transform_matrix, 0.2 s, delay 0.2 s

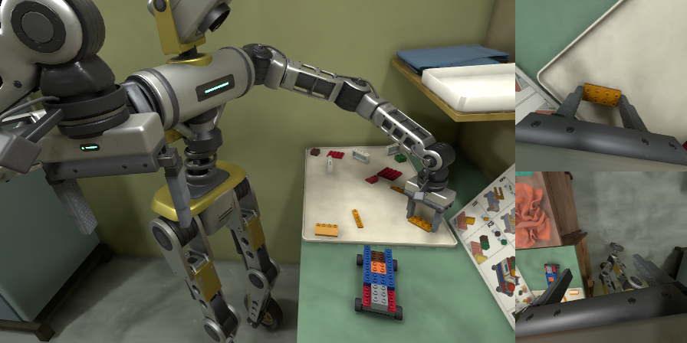R 289 -340 400, 0 0 -100, -81 -59 0, 110. L 529 309 18, 0 0 -100, -93 36 0, 62. Base. Camera 587 -455 609, -56 66 -51, 80 60 -10
right matrix: 0.585 -0.811 -0.001 0.289 -0.811 -0.585 -0.004 -0.340 0.002 0.003 -1.000 0.400; gripper: 0.110
left matrix: -0.361 -0.933 0.002 0.529 -0.933 0.361 0.001 0.309 -0.002 -0.001 -1.000 0.018; gripper: 0.062
base: 0.000 0.000 0.000

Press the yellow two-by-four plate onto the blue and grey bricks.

left matrix: -0.320 -0.947 0.002 0.528 -0.947 0.320 0.002 0.296 -0.002 -0.001 -1.000 0.044; gripper: 0.052
